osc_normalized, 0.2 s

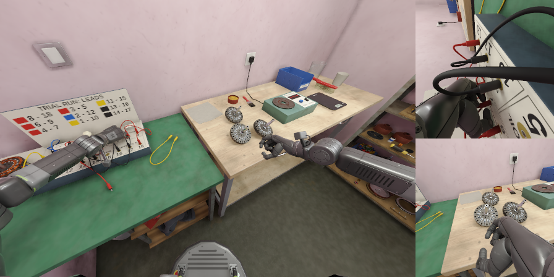R 459 -229 990, 2 67 -74, 100 -3 0, 12, tips 17 28 106, 18 66 108, 6 43 74, -10 40 66, -22 39 60. L 622 509 923, 60 57 -56, -68 73 2, 7, tips 18 -30 107, 18 -61 107, 6 -43 73, -10 -40 65, -22 -40 57. Base. Head 0 45. Camera 73 1 1459, 70 0 -71, 0 -100 0

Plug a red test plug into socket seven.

[-0.001, 0.002, 0.001, 0.000, 0.000, 0.000, 0.75, 0.000, 0.000, 0.000, 0.000, 0.000, 0.000, 0.000, 0.000, 0.000, 0.000, 0.000, 0.000, 0.000, 0.000, 0.000, -0.002, 0.000, 0.002, 0.000, 0.000, 0.000, 0.76, 0.003, 0.005, -0.009, -0.001, -0.018, -0.003, 0.000, 0.000, 0.000, 0.000, 0.001, 0.008, 0.000, 0.000, 0.000, 0.000, 0.000, 0.000, 0.000, 0.000]
